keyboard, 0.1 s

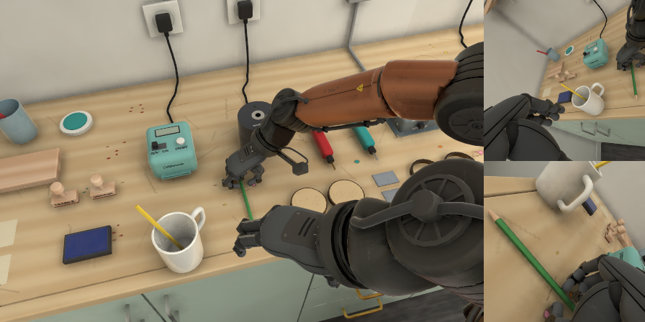R -22 649 429, 0 100 0, -97 0 -23, 8, tips 15 25 91, 15 54 91, 5 36 62, -8 34 55. L 40 377 154, 0 100 0, 85 0 -53, 81, tips 13 10 103, 18 -89 104, 3 -89 105, -11 -90 102. Camera 647, -3 79 61, 100 4 0

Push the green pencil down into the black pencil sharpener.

R> f2 x1
